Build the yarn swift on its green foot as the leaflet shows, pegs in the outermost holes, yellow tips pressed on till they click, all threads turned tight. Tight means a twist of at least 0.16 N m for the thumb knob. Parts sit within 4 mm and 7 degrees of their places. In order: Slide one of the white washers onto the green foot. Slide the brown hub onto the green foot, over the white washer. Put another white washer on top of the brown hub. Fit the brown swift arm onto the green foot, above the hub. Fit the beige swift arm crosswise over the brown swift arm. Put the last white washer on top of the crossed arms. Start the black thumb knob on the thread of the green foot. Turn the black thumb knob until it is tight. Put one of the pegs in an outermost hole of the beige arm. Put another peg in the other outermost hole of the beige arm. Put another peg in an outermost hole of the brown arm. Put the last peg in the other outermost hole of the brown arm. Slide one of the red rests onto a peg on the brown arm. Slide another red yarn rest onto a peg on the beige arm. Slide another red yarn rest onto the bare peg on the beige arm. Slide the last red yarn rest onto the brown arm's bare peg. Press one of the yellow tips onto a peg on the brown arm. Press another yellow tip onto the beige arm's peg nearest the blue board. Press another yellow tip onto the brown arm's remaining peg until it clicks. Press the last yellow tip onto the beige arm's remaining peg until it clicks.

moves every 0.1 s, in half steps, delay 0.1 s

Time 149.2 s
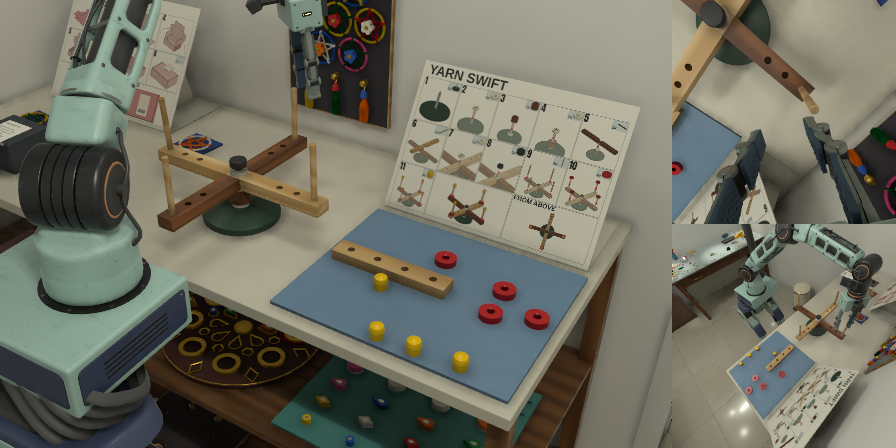C532 R488648613508600503465500594052e433567540

R569542421498500502500e529486480
R569542419498500502500e533492482
R569542421498500502500e537494484
R569542419498500502500e539498485
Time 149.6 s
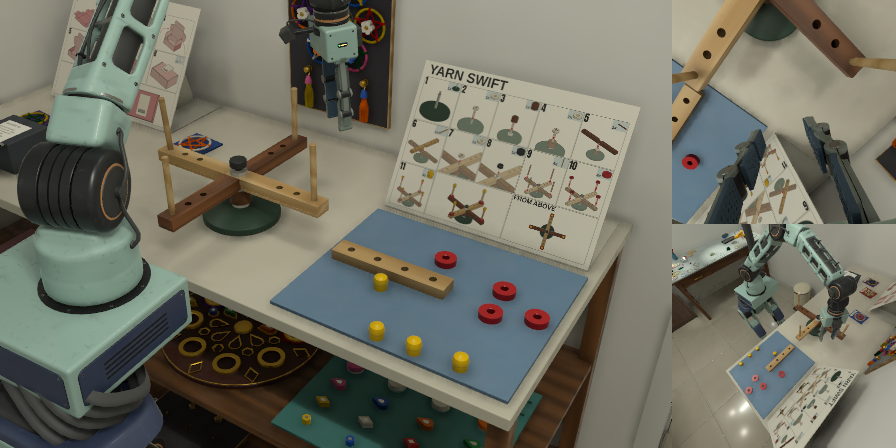C532 R503657596506600503465500594052e439564535

R567544419498500502500
R567544421498500502500
R569544419498500502500
R569542419498500502500
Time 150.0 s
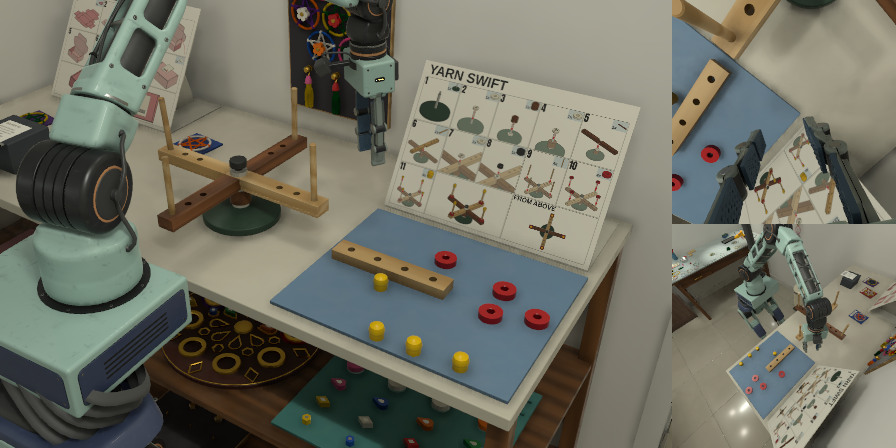C532 R518667579504600502465500594052e448564532

R569542419498500502500
R567544421
R569546421500500502500
R567548421498500502500
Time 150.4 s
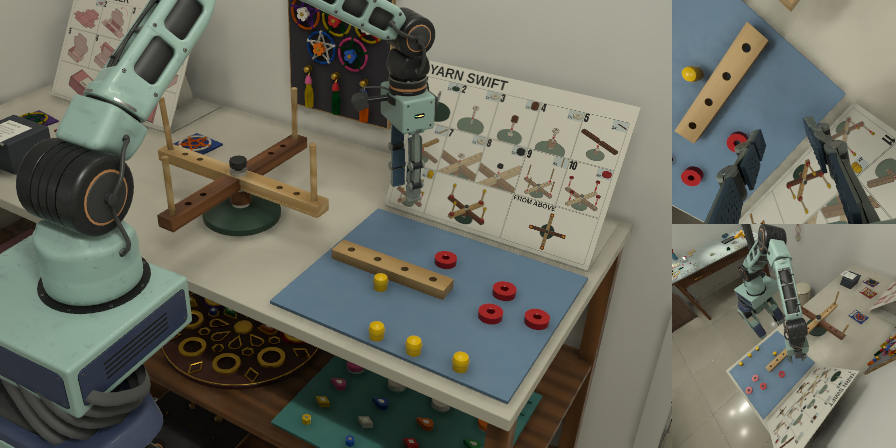C532 R533676562502600501465500594052e460568528

R563546426498502502500
R550544441
R535536460500500500500e530526494
R517520483
